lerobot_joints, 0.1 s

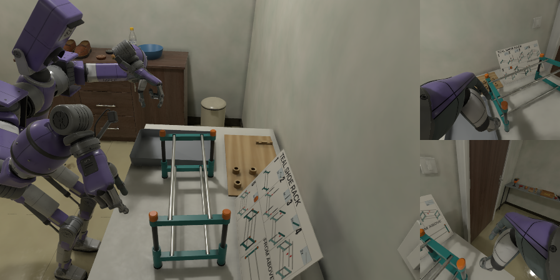R joints 100 56 -26 85 35 -103 74, 597 -483 324, 37 15 -92, 36 -93 -1, 28, tips 14 17 125, 15 77 125, 6 43 75, -10 40 66. L joints 114 29 -51 114 60 -100 84, 521 16 324, 5 -38 -92, -99 -10 -1, 29, tips 15 -17 124, 15 -77 125, 6 -43 74, -10 -40 66. Torso joints 366. Base. Camera 834 -947 830, -7 83 -56, 99 11 4
{"right_j1.pos": 100.0, "right_j2.pos": 56.2, "right_j3.pos": -26.0, "right_j4.pos": 85.0, "right_j5.pos": 34.8, "right_j6.pos": -103.0, "right_j7.pos": 73.6, "right_grip.pos": 30, "right_thumb_x.pos": 14.4, "right_thumb_y.pos": 16.9, "right_thumb_z.pos": 124.8, "right_index_x.pos": 15.2, "right_index_y.pos": 76.9, "right_index_z.pos": 125.4, "right_middle_x.pos": 6.4, "right_middle_y.pos": 43.4, "right_middle_z.pos": 74.6, "right_ring_x.pos": -9.8, "right_ring_y.pos": 40.2, "right_ring_z.pos": 65.9, "left_j1.pos": 113.6, "left_j2.pos": 29.2, "left_j3.pos": -51.2, "left_j4.pos": 114.5, "left_j5.pos": 60.3, "left_j6.pos": -100.2, "left_j7.pos": 83.6, "left_grip.pos": 30, "left_thumb_x.pos": 15.0, "left_thumb_y.pos": -16.6, "left_thumb_z.pos": 124.1, "left_index_x.pos": 15.4, "left_index_y.pos": -77.0, "left_index_z.pos": 125.1, "left_middle_x.pos": 6.0, "left_middle_y.pos": -43.4, "left_middle_z.pos": 74.1, "left_ring_x.pos": -9.8, "left_ring_y.pos": -40.3, "left_ring_z.pos": 66.1, "t1.pos": 365.6, "forward.pos": 0.0, "left.pos": 0.0, "turn_left.pos": 0.0}

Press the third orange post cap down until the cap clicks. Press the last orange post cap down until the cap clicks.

{"right_j1.pos": 100.0, "right_j2.pos": 56.1, "right_j3.pos": -26.1, "right_j4.pos": 85.0, "right_j5.pos": 34.7, "right_j6.pos": -102.9, "right_j7.pos": 73.8, "right_grip.pos": 30, "right_thumb_x.pos": 14.5, "right_thumb_y.pos": 17.0, "right_thumb_z.pos": 124.8, "right_index_x.pos": 14.9, "right_index_y.pos": 76.6, "right_index_z.pos": 125.6, "right_middle_x.pos": 5.7, "right_middle_y.pos": 43.9, "right_middle_z.pos": 74.7, "right_ring_x.pos": -9.9, "right_ring_y.pos": 40.2, "right_ring_z.pos": 65.4, "left_j1.pos": 113.5, "left_j2.pos": 29.2, "left_j3.pos": -51.2, "left_j4.pos": 114.4, "left_j5.pos": 60.2, "left_j6.pos": -100.2, "left_j7.pos": 83.6, "left_grip.pos": 30, "left_thumb_x.pos": 15.3, "left_thumb_y.pos": -16.6, "left_thumb_z.pos": 124.3, "left_index_x.pos": 15.4, "left_index_y.pos": -77.1, "left_index_z.pos": 125.1, "left_middle_x.pos": 6.1, "left_middle_y.pos": -43.9, "left_middle_z.pos": 73.8, "left_ring_x.pos": -9.9, "left_ring_y.pos": -40.3, "left_ring_z.pos": 65.4, "t1.pos": 365.7, "forward.pos": 0.1, "left.pos": 0.2, "turn_left.pos": 0.0}
